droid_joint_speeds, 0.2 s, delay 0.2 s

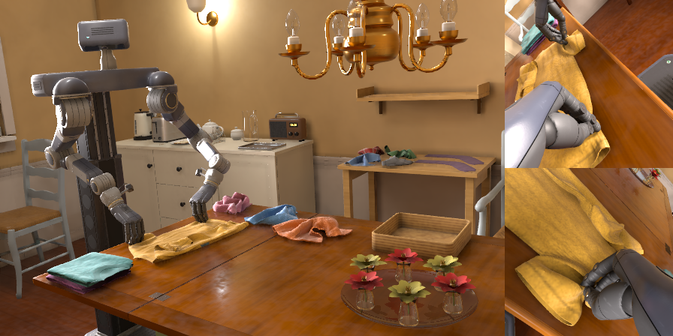R joints 16 -50 -14 118 -1 -33 -16, 244 -141 776, 0 0 -100, 99 10 0, 0, tips 16 55 118, 22 61 126, 3 53 123, -12 52 122, -28 53 110. L joints -89 -46 57 99 78 -62 -80, 283 159 775, 0 -3 -100, 7 100 -3, 0, tips 13 -51 122, 21 -47 124, 6 -51 125, -13 -47 122, -27 -49 109. Torso joints 628. Base. Camera 1687 -1253 1362, -61 77 -19, 79 61 -7

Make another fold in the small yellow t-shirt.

[0.00, 0.00, 0.00, 0.00, 0.00, 0.00, 0.00, 1.00, 0.000, 0.000, 0.000, 0.000, 0.000, 0.000, 0.000, 0.000, 0.000, 0.000, 0.000, 0.000, 0.000, 0.000, 0.000, 0.02, -0.08, 0.07, 0.19, 0.01, -0.10, 0.14, 1.00, 0.000, 0.000, 0.000, 0.000, 0.000, 0.000, 0.000, 0.000, 0.000, 0.000, 0.000, 0.000, 0.000, 0.000, 0.000, 0.000, 0.000, 0.000, 0.00]
